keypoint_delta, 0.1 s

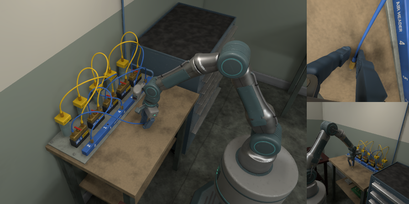R -19 1031 903, -20 98 2, -42 -10 90, 21. Base. Camera 1051, 2 70 71, 100 -3 0

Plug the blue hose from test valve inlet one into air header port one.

R499507500499499500499499500 B500500500
